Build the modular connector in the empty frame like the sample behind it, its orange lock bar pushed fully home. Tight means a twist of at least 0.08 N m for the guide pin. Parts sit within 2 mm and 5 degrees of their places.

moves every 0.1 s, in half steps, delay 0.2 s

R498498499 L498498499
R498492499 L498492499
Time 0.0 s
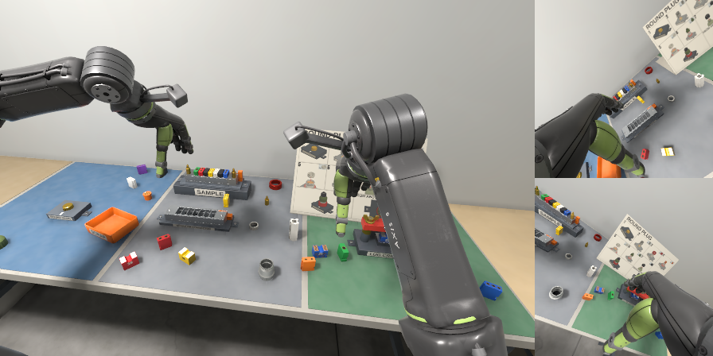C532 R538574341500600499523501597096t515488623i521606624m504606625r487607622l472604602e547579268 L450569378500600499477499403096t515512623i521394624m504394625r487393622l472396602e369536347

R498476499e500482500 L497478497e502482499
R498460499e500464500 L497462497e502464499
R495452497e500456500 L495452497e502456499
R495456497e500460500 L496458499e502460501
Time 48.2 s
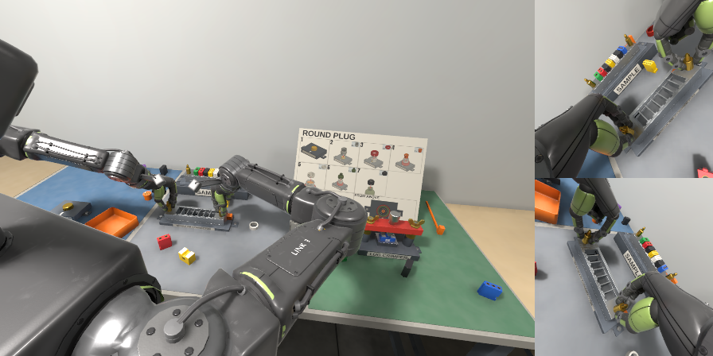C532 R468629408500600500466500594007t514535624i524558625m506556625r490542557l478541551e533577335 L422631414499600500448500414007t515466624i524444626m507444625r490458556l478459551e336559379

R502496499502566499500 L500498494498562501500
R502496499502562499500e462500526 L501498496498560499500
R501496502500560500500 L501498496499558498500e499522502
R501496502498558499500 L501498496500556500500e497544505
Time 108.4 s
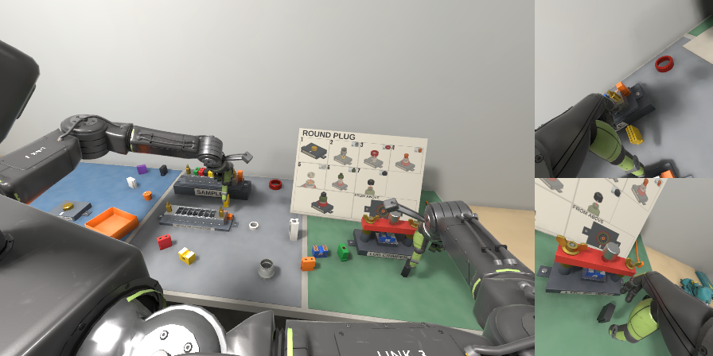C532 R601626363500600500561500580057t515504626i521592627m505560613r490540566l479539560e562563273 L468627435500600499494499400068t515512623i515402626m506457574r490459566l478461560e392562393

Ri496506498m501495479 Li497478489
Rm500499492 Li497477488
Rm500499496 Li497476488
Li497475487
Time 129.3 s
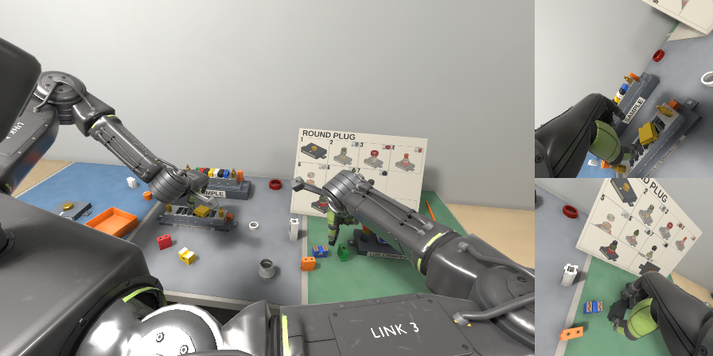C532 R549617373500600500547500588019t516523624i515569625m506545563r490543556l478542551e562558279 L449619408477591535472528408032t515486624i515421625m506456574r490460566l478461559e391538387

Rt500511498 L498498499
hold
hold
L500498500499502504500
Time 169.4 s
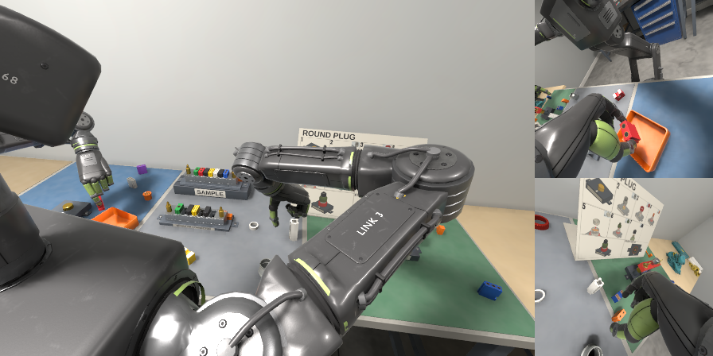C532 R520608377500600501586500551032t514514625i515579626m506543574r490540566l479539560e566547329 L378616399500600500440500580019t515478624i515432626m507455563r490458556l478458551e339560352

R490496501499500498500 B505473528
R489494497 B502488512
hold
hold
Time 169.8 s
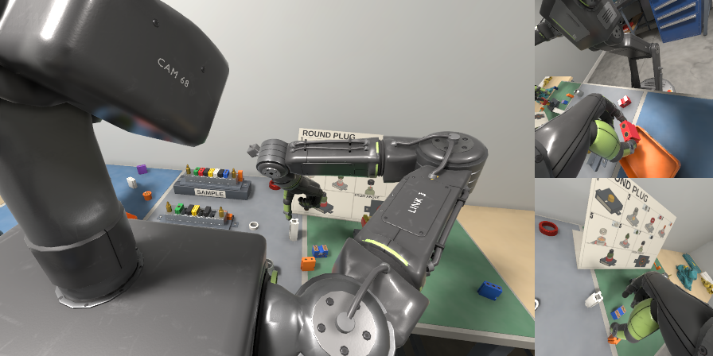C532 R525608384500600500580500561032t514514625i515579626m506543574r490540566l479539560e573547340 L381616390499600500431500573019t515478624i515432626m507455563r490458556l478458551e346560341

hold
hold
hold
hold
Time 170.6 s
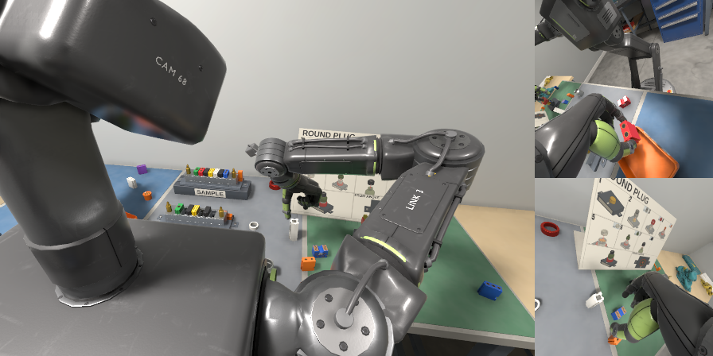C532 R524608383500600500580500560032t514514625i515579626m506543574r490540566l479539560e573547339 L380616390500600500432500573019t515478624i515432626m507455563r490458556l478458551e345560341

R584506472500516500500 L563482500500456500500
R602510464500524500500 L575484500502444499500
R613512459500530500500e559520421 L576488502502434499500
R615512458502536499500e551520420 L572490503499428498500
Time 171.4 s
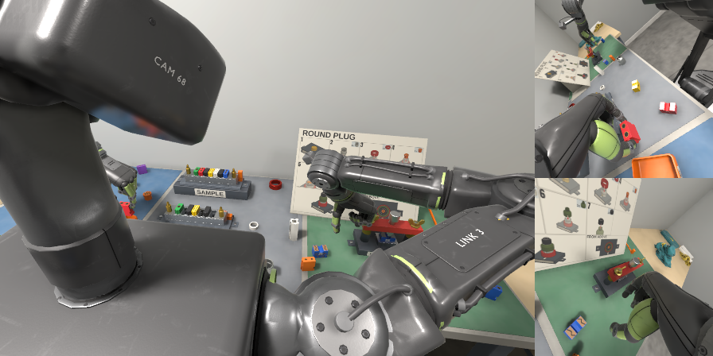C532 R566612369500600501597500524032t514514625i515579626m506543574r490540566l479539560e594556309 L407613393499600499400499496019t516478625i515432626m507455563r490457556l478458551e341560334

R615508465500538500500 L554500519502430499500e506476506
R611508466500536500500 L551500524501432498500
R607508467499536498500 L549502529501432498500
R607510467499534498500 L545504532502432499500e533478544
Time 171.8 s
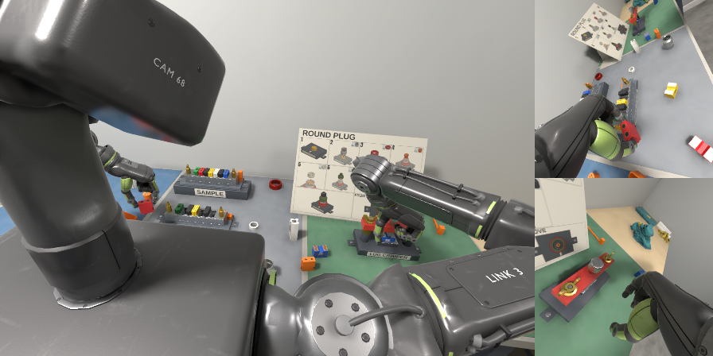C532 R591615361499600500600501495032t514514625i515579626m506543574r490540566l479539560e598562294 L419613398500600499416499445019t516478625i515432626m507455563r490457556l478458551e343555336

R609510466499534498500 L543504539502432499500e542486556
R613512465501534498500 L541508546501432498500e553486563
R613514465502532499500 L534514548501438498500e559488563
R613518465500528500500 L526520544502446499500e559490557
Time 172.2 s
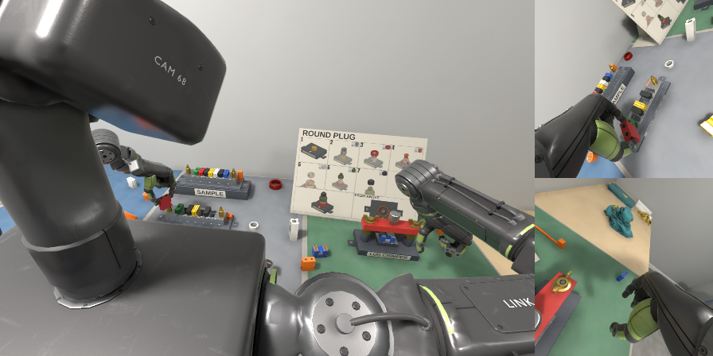C532 R616618354500600500595500469032t514514625i515579626m506543574r490540566l479539560e599565286 L429615406500600500453500412019t516478625i515432626m507455563r490457556l478458551e352551348

R599518469499524498500 L523522533502458499500
R584520474499518498500 L517522522500470500500
R561518481501512498500 L508514512500482500500
R541516485501508498500 L501506504
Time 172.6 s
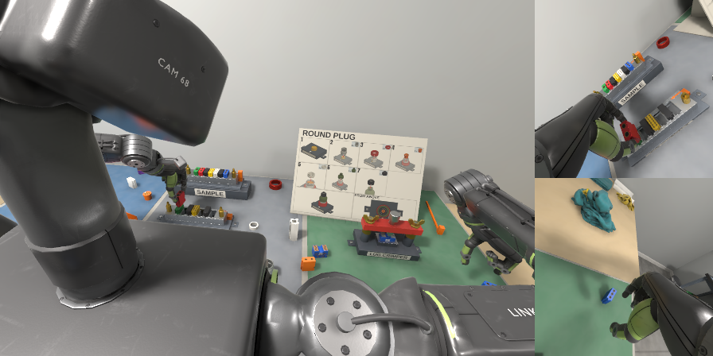C532 R639623347499600500588501452032t514514625i515579626m506543574r490540566l479539560e599566285 L435620414500600500484500401019t516478625i515432626m507455563r490457556l478458551e363550358

R520510492501504498500
R505502496 Lt500487497
hold
R498496501500500500500
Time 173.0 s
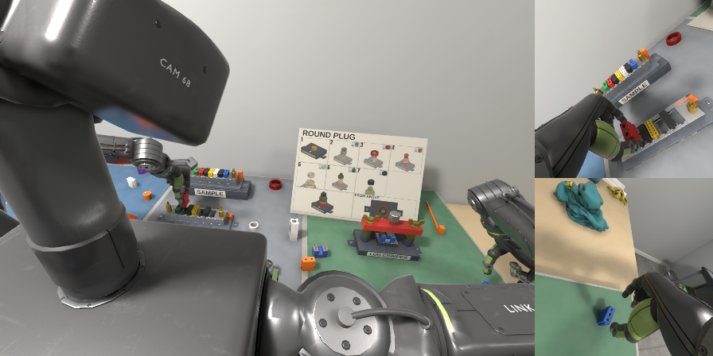C532 R645626345500600500586500448032t514514625i515579626m506543574r490540566l479539560e599567286 L436621415500600500487500401019t516478625i515432626m507455563r490457556l478458551e364551359

hold
hold
hold
hold
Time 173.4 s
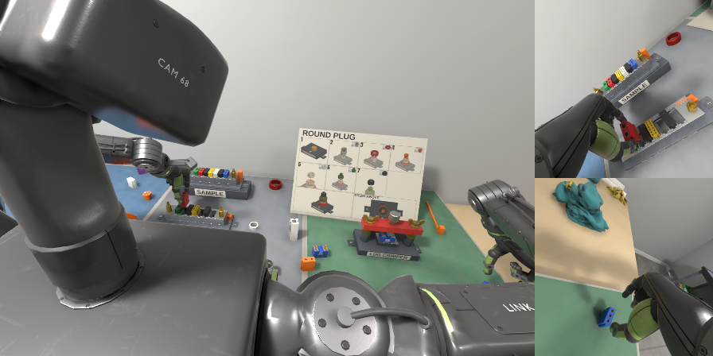C532 R645626346500600500586500448032t514514625i515579626m506543574r490540566l479539560e599567286 L436621415500600500487500401019t516478625i515432626m507455563r490457556l478458551e364551359

R493496498 L493498498
hold
hold
hold
R498500499
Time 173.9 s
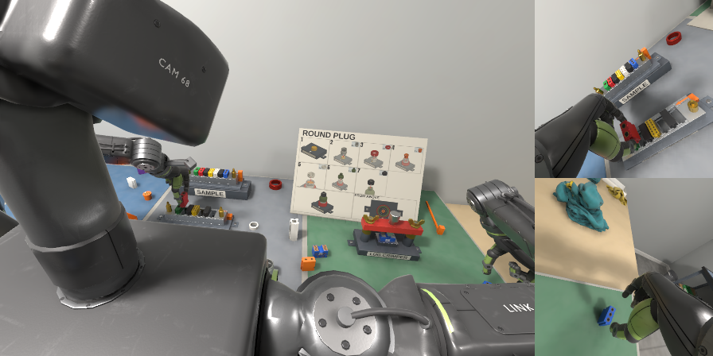C532 R645625346500600500586500448032t514514625i515579626m506543574r490540566l479539560e599567286 L435621415500600500487500401019t516478625i515432626m507455563r490457556l478458551e364551359

R496512499500502500500 L496498495
R492524502 L495500491500502500500
R493532504 L496506493
R494536502 L499514496
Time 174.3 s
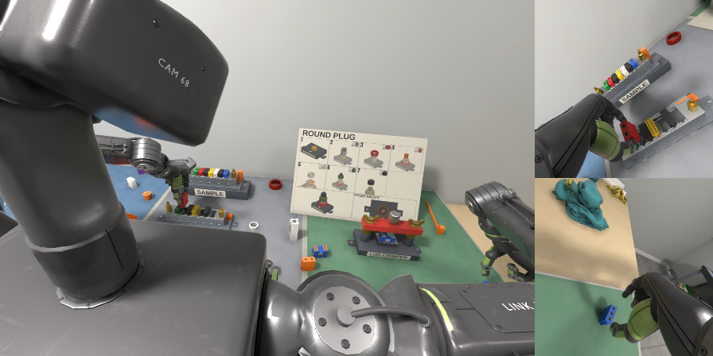C532 R644629346500600500585500448032t514514625i515579626m506543574r490540566l479539560e599567287 L435621414499600500486500401019t516478625i515432626m507455563r490457556l478458551e363551358

R496528499 L499520498
R496518499 L498522499
R498508499 L497518497
L498512499
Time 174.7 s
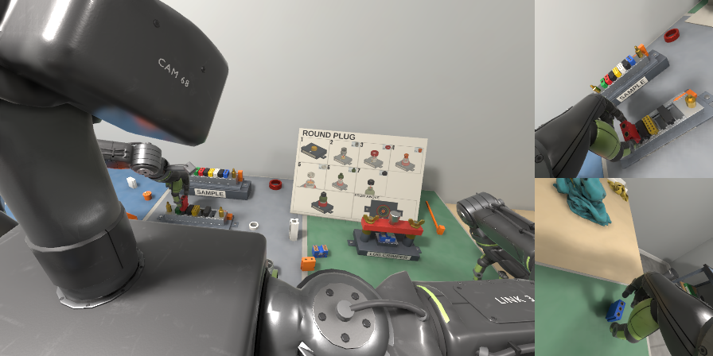C532 R644636347500600500585500448032t514514625i515579626m506543574r490540566l479539560e599568289 L435626414499600500486500401019t516478625i515432626m507455563r490457556l478458551e364553359

L498512499
L499512498
L499514498
L498518499
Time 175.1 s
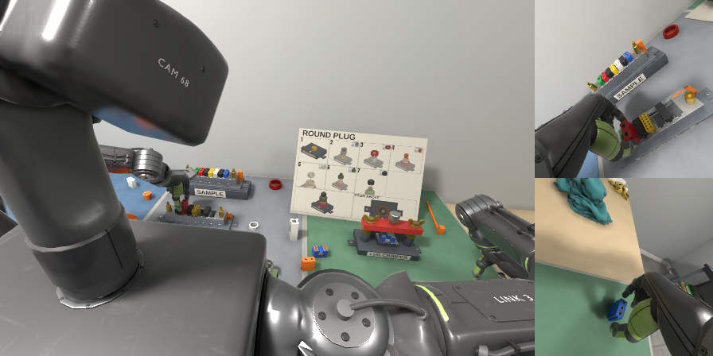C532 R644636346500600500585500448032t514514625i515579626m506543574r490540566l479539560e599568289 L435628414499600500486500401019t516478624i515431626m507455563r490457556l478458551e364555360

L497516497
L497512497
L497508497
hold
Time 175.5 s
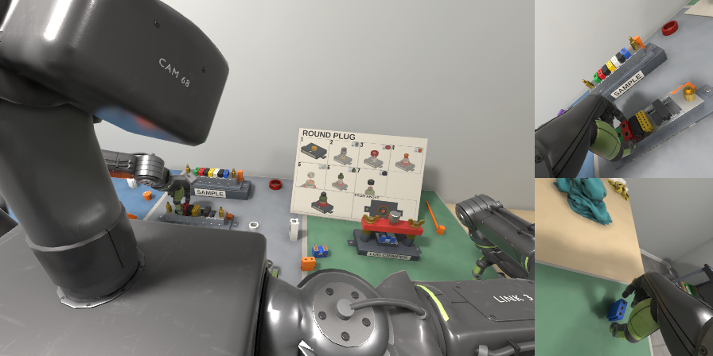C532 R644636347500600500585500448032t514514625i515579626m506543574r490540566l479539560e599568289 L435632414499600500486500401019t516477624i515431626m507455563r490457556l478458551e364557361

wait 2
Rt501505500i500495500 Lt500494499i501507499
Lt500501500i500501500
Ri500494500 Lt500502500i500498500
Rt500504500i500494500 Lt500504500i500496500
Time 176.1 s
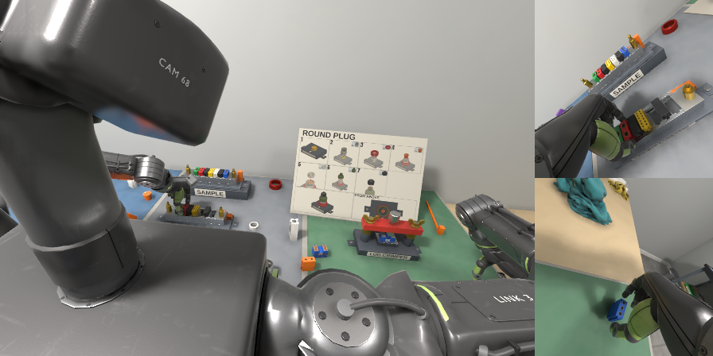C532 R644636347500600500585500448029t515516625i515576626m506543574r490540566l479539560e599568289 L435633414499600500486500401019t516477624i515430626m507455563r490457556l478458551e364557361

Rt500504500i500494500 Lt500510500i500490499m500501503r500501502l500501501
Rt500504500i500494500 Lt500507500m500501506r500500504l500502504
Rt500501500i500498500 Lt499504500i500495499r500502506l500501503
Rt500505499i500494499m500500499r500500499l500500499 Lm500500506r500501503l501501505
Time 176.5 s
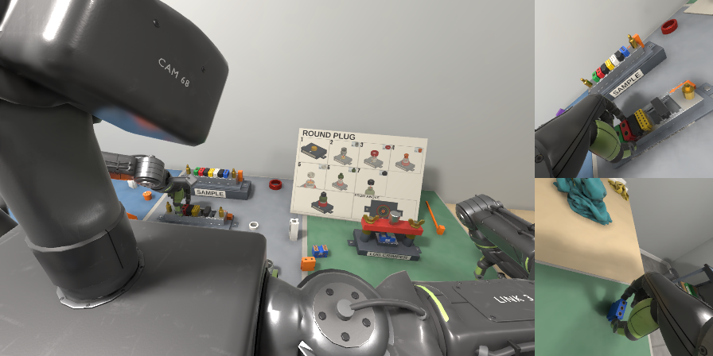C532 R644636346500600500585500448021t515521625i515570626m507543574r490540566l479539560e599568289 L435633414499600500486500401032t516486625i515421626m507456566r490458558l478459553e364557361

Rt500509498i501490497m500500497r500500497l500500498 L500498500i500501500m500500506r500500502l501501504
Rt501512497i502488496l501500497 Lt500499500r500500502l501501504
R498496499m500500497r500500497
R498494499t501514497i501488497m500500497r500500497l501501497 L498496499r500500502
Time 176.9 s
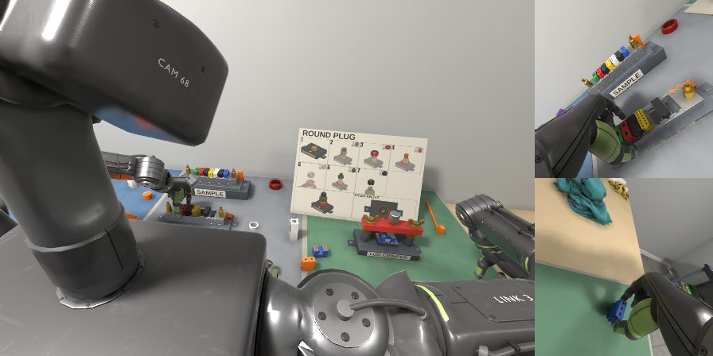C532 R644636347500600500585500448020t515521624i515568625m507543572r490540564l479539558e599568289 L435633414499600500486500401032t515486624i515421625m507457572r490458562l479461557e365557361

R492482500500498500500t501513498m500500497r500500497 Lr500500502l500500501e502492501
R482464503500496500500m500500497r500500497l500500498 L497496497
R463446509500492500500m500500497r500500497l500500498 L498496499r500501501
R442434516500486500500 L496496499r500501501
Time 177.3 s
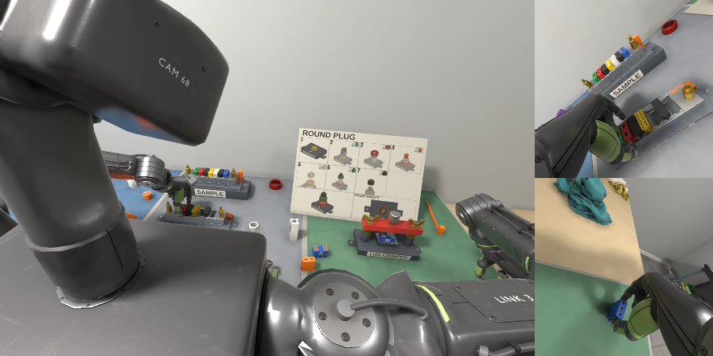C532 R643633347500600500586500448019t515522624i515568625m507543569r490540561l479540555e599567288 L435632414499600500486500401031t515485624i515421625m506456574r490459565l479461559e365556361

R423430522500480500500m500500497r500501498l500501498 L494482500500498500500
R406434529500474500500 L490464501500496500500
R397442532500472500500 L471452501500490500500
R393450533500470500500m500501498r499501499l500501499 L443446497500478500500
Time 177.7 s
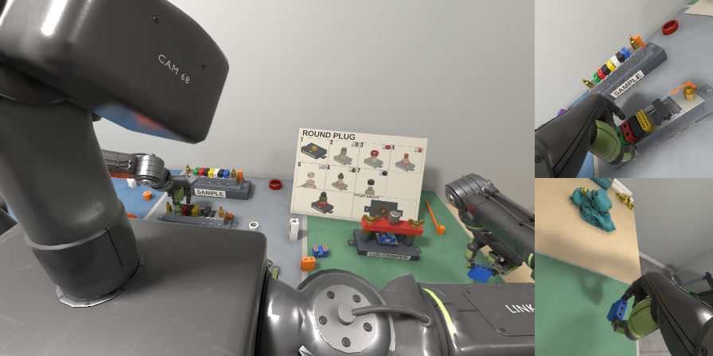C532 R629620351500600500591500460019t515522624i515568625m507544565r491540558l479540553e599566286 L434630414499600500487500401031t515485624i515421625m506456574r490460566l478461560e364555360

R389456534500468500500e498478528 L418452504500466500500e464484463
R387464535498466501500 L398468523500456500500e469490468
R388468537498464501500m500501499r500501499l500501499 L395486545499452498500e481498481
R386474537499464502500 L400494564499450498500
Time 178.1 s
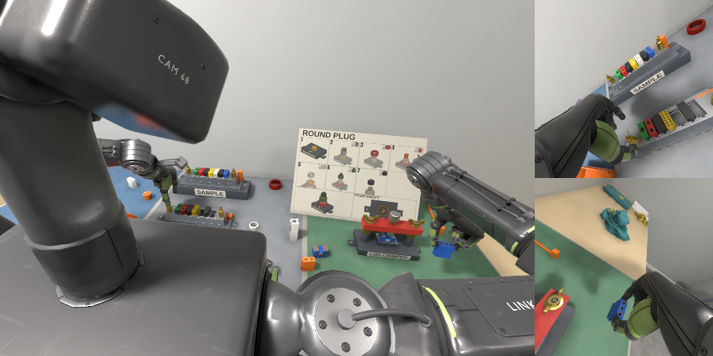C532 R602609360501600500599499486020t515522624i515568625m507545563r490541557l478541552e599562291 L417619416499600500512500401031t515485624i515421625m506456574r490460566l478461560e356551352

R384476538501462502500 L408500574500450500500
R386482537501462502500t500512497r500502499 L413504579501450502500
R388482537501462502500 L416506582500450500500
R386484537501460502500e471464570 L419508584500452500500e548506542
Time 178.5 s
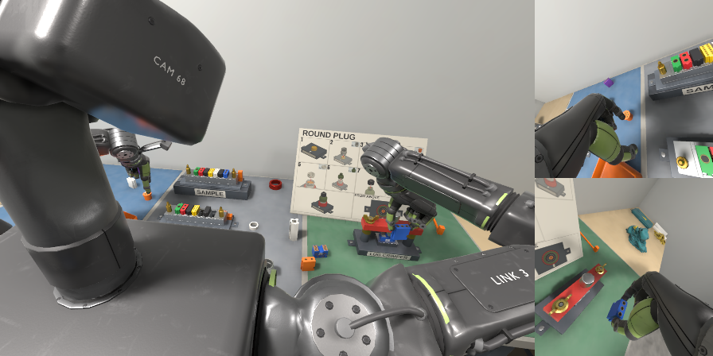C532 R577604369501600500599499514020t515522624i515568625m507545562r490542556l478542551e596556303 L397619432500600499548499412031t515485624i515421625m506456574r490460566l478461560e358553354

R386488537500460500500e465464571 L425512582502456501500
R387488535500460500500e463470570 L431512582502462501500
R389490534499460502500e457474570 L437516574500468500500
R388492537499460502500e450476570 L446518563501474502500
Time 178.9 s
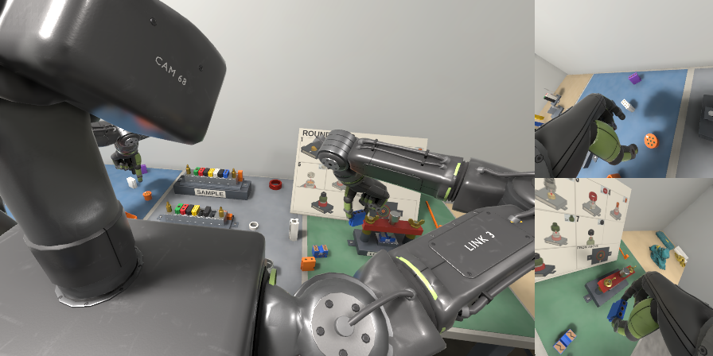C532 R552601378501600500590499543020t515522624i515568625m507545562r490543556l478542551e588549319 L379622451501600499574499433031t515485624i515421625m506456574r490460566l478461560e369556364

R386494537501460502500e444478570 L456520549502482501500
R386494539501460502500 L471518534502488501500
R386494537501460502500 L481512519502492501500
R388496537501462502500 L494506506
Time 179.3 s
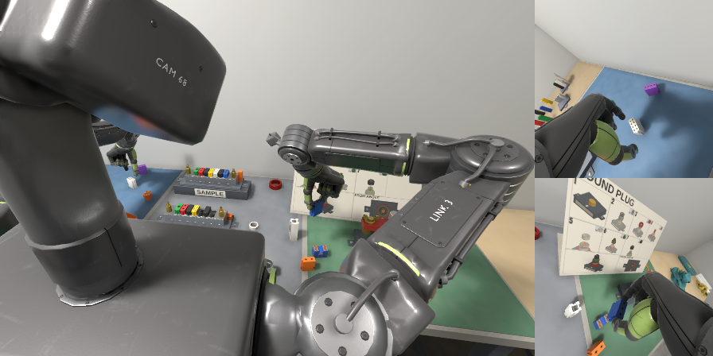C532 R531600385500600500576500565020t515522624i515568625m507545562r490543556l478542551e576544334 L370626461501600499583499445031t515485624i515421625m506456574r490460566l478461560e383565372

R388498539501464502500e430494557
R386500539502464501500e424494553
R390502538502466499500e425502548
R388504539500466500500e422508545
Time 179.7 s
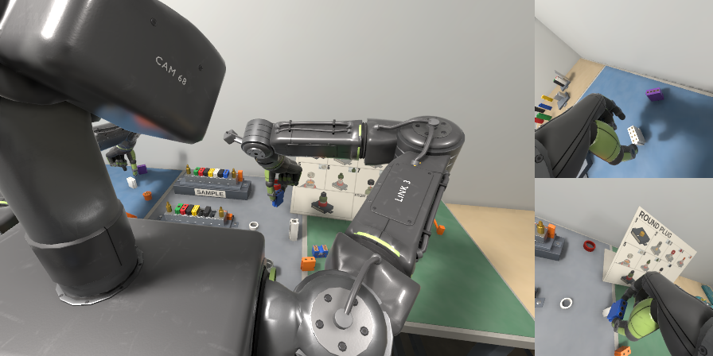C532 R502600396500600500551500586020t515522624i515568625m507545562r490543556l478542551e560542347 L368627463501600500585500447031t515485624i515421625m506456574r490460566l478461560e386567373

R389504540501468502500e421512541
R391508542501470502500e419514535
R395514541501472502500e418520532
R400524537502474501500e420528527
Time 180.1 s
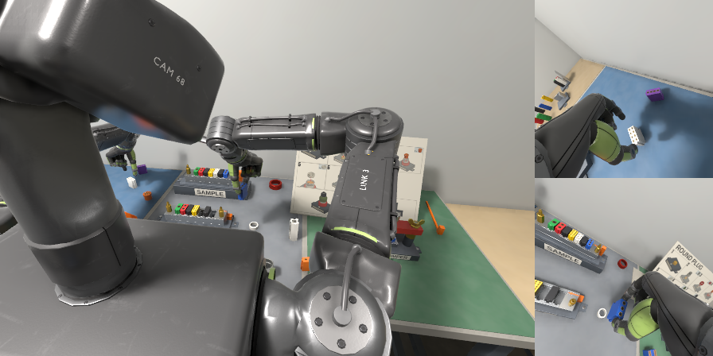C532 R480601404501600499530501595020t515522624i515568625m507545562r490543556l478542551e542544356 L368627463500600500585500447031t515485624i515421625m506456574r490460566l478461560e386566373

R423538530502478501500e437532519
R467560514
R497564503
R508552498
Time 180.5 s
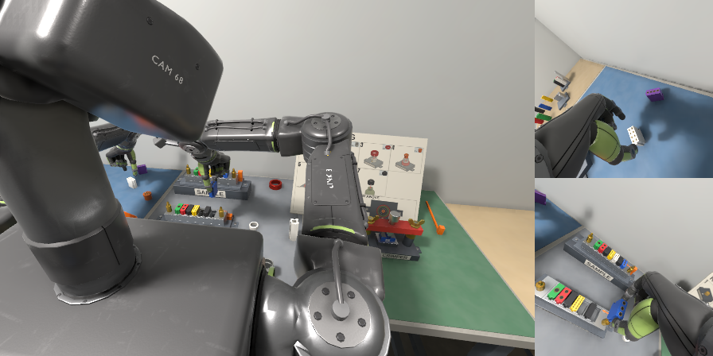C532 R460608412501600499513501599020t515522624i515568625m507545562r490543556l478542551e529551361 L368627463500600500585500447031t515485624i515421625m506456574r490460566l478461560e385567373

R506534498
R503514497
hold
hold
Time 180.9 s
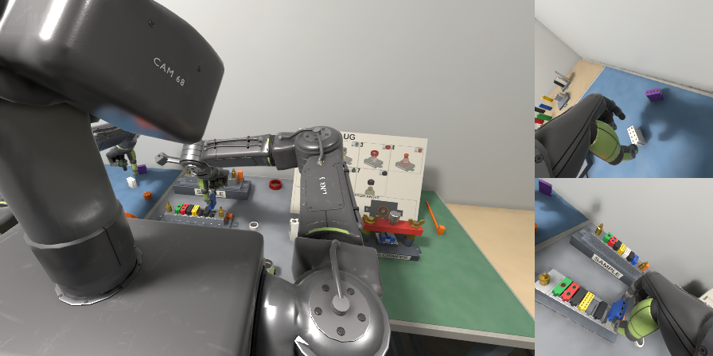C532 R461619412500600500513500599020t515522624i515568625m507545562r490543556l478542551e529556362 L368627463500600500585500447031t515485624i515421625m506456574r490460566l478461560e385566373

hold
hold
R504498499
R506498498 L506496494
R508498498 L508496491
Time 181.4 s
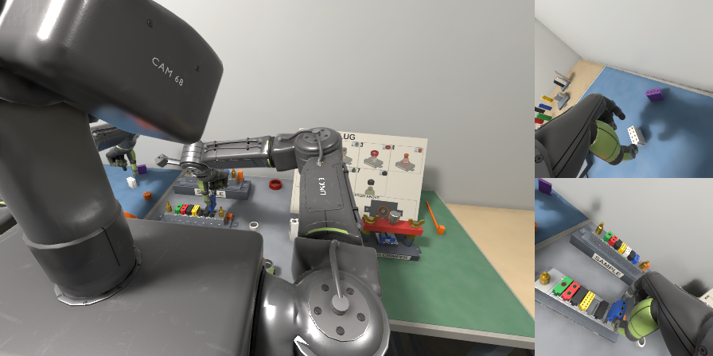C532 R461619412500600500513500599020t515522624i515568625m507545562r490543556l478542551e529556362 L368627463500600500585500447031t515485624i515421625m506456574r490460566l478461560e385566373

L504494493
hold
hold
hold
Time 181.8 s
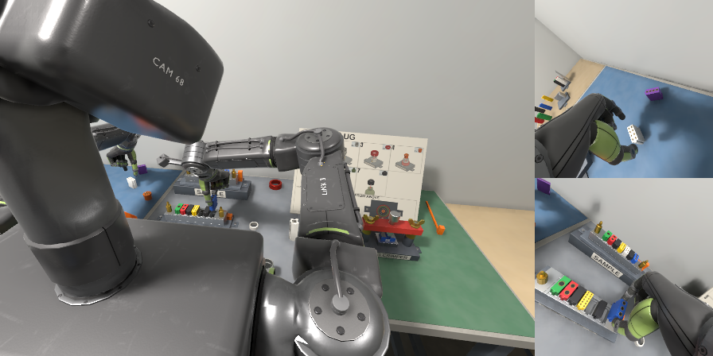C532 R461619412500600500513500599020t515522624i515568625m507545562r490543556l478542551e529556362 L369627463500600500585500447031t515485624i515421625m506456574r490460566l478461560e385566372

R499498498501498502500 L498510494
R495498497501498504500 L494524494500502500500
R497506497 L494530494
R499514496 L496532495
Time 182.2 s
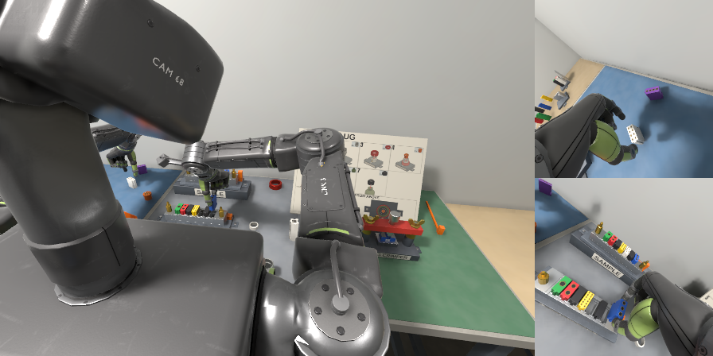C532 R461619412499600500513500599020t515522624i515568625m507545562r490543556l478542551e530556362 L368630463500600500584500446031t515485624i515421625m506456574r490460566l478461560e384567372

R501520496 L501526496
R501522498 L503516495
R503518497 L503504495
R503512497e494504502
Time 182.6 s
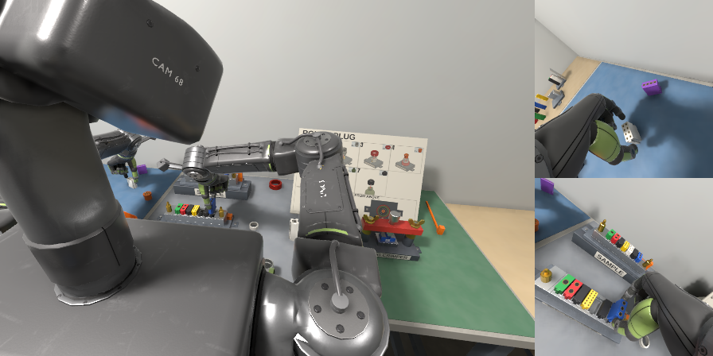C532 R460624412499600500512500599020t515522624i515568625m507545562r490543556l478542551e529559362 L367636463500600500584500446031t515485624i515421625m506456574r490460566l478461560e385571372

R501510498 L501496496
R501512498
R501516498
R502516499
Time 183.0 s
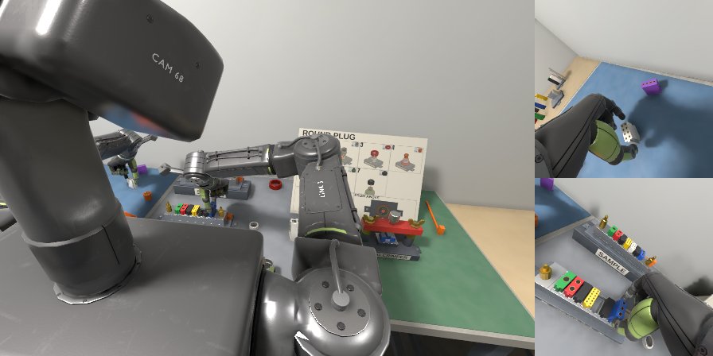C532 R460627412499600500512500599020t515522624i515568625m507545562r490543556l478542551e529560362 L367636463500600500584500446031t515485624i515421625m506456574r490460566l478461560e386571373

R501514498
R503512497
hold
R502502499 L503496495
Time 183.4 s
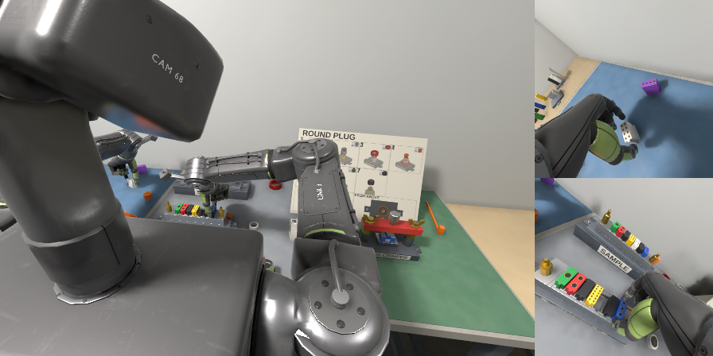C532 R460631412499600500512500599020t515522624i515568625m507545562r490543556l478542551e528562363 L367637463500600500584500446031t515485624i515421625m506456574r490460566l478461560e386571373

hold
R501498498
hold
hold
hold
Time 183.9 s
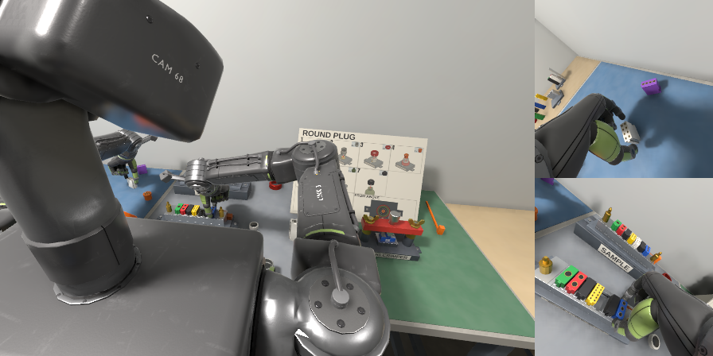C532 R460631412499600500512500599020t515521624i515568625m507545562r490543556l478542551e528563363 L367637463500600500584500446031t515485624i515421625m506456574r490460566l478461560e386571373

hold
hold
R501498498
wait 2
Rt500506499i501494499 Lt500495500i500505500
Rt500501500i500499500
Rt500498500i500502500 Lt500495500i500505500
Rt500496500i500504500 Lt500496500i500505500
Rt500492500i500510500m500499503r500499502l500499501 Lt500496500i500505500
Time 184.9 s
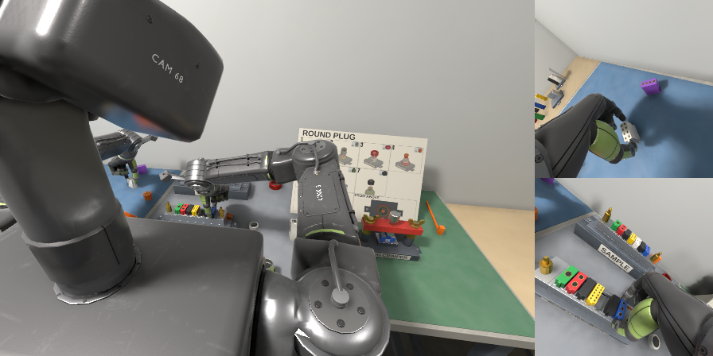C532 R460631412499600500512500599023t514520624i514570625m507545562r490543556l478542551e528563363 L367636463500600500584500446024t515480625i515426625m507456574r490460566l478461560e386571373

Rm500499506r500496504l501497503 Lt500496500i500505500
Rt500497500m500500507r500499505l500499504 Lt500495500i500505500
Rt501501500m500500506r500499503l500499503 Lt500497499i500503499
Rm500500505r500501505l500499505 Lt500493498i501507498m500500498r500500498l501500498
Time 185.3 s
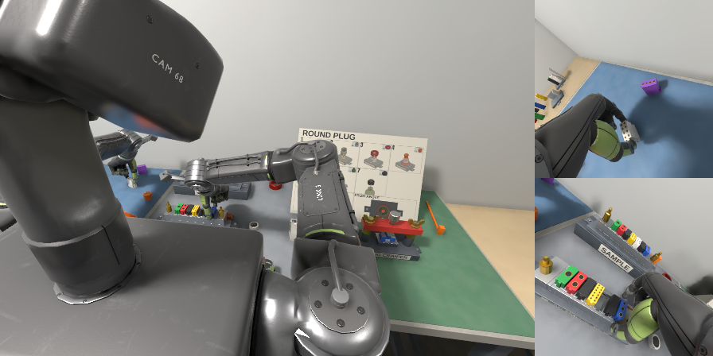C532 R460631412499600500512500599033t514513624i514579625m507544568r490541559l478540553e528563363 L367636463500600500584500446020t515478625i515429626m507456574r490460566l478461560e386571373

R501498498m500499504 Lt501489497i502511497m500500497r500500497
Rl501499504 Lm500500497l501499497
R501496498m500499502r500500502 L503494495t501489498m500500497r500500497
R501494498 L506480492500502500500i501511498m500500497r500500497l501500497
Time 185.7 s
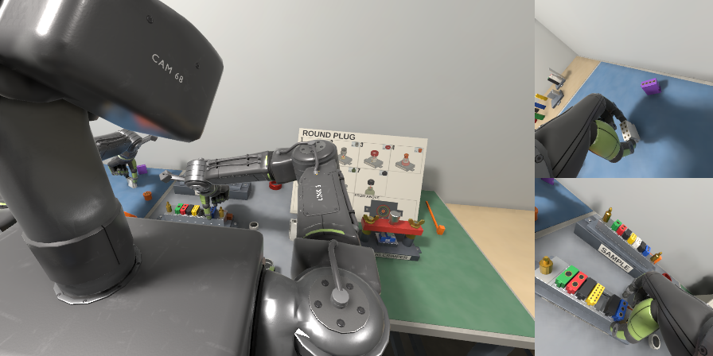C532 R460631412499600500512500599032t515515624i514579625m507544573r490542564l479539559e528563363 L367637463500600500584500446018t515477624i516430625m507456571r490460563l479461557e386571373

Rr500499501 L513462488500504500500m500500497l500500498
L525444480501510502500m500500497r500500497l500500498
R503494495r500499501 L546430467500518500500m500500497l500500498
R503480497 L566426455500526500500e449438470
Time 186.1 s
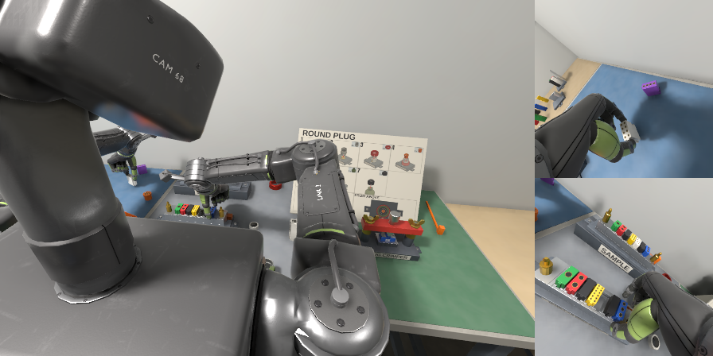C532 R460631412499600500512500599031t515515624i514579625m507543574r490541565l479539559e528562363 L371628460500600500581500441018t515477624i515430625m507456567r490460560l479460554e380566370

R503456497 L582434446500532500500m500500497r500499498l500499498e456442467
R505430496500502500500 L592446438500536500500
R510406497500508500500e506450492 L598458436498540501500
R535408491499520502500e519446488 L600466438498542501500m500499499r500499499l500499499
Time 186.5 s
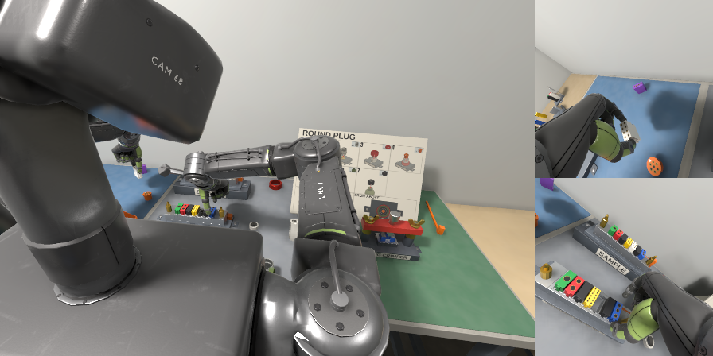C532 R461622412499600501513500599031t515515624i514579625m507543574r490540566l479539559e529558362 L386616450500600501567500425018t515477624i515430625m507456564r490459558l478460552e369553363

R577428485501536504500e547458483 L604474437499544498500
R611452480502548506500e569472479 L605482434500544500500
R623468479502554506500e572480476 L605488434500544500500r499499499
R628480480502556506500e571486472 L605496434498544501500
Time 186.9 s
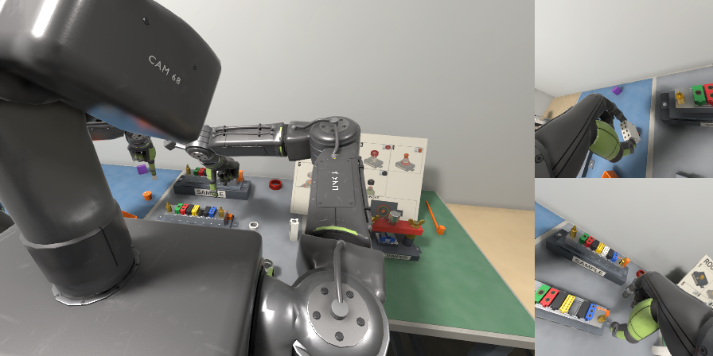C532 R478605409495600502542500591031t515515624i514579625m507543574r490540566l479539559e539548358 L411610435500600501535501406019t515477624i515430625m507455563r490458557l478459551e365548359

R626486480504556505500e570494470 L601504435498542499500
R626488482503556503500e566500469 L600510436499540498500
R625490485503554503500e565500465 L594516440500534500500
R627496484505554503500e564502462 L584524447500528500500
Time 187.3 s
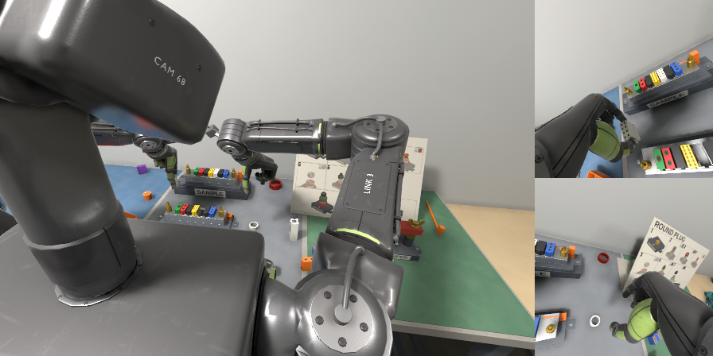C532 R506602405493599507575500566031t515515624i514579625m507543574r490540566l479539559e556546351 L433612422500600500505500400019t515477624i515430625m507455563r489458556l478459551e367547360

R627498486505552503500 L570528455499524498500
R626496488504548501500 L553528467498516499500
R624498489504546501500 L535524477500510500500
R624500489504544501500e548510458 L521518485500506500500
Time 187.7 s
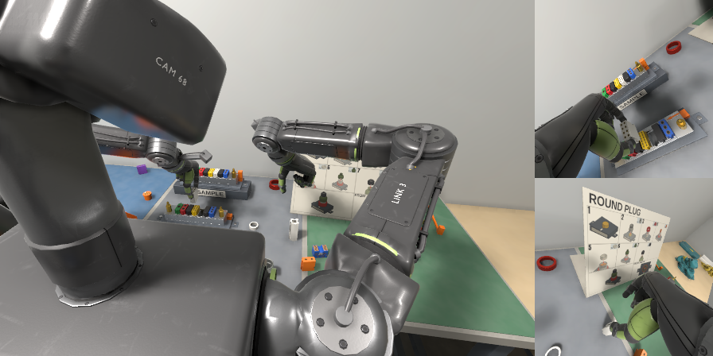C532 R530602402494599513593501537031t515515624i514579625m507543574r490540566l479539559e570548342 L447618414500600500490500400019t515477624i515430625m507455563r489458556l478459551e373548364

R623502491504540499500e543508457
R624502493504536499500e540512459
R622506494504534499500e534514462
R622506494504530499500e531514463
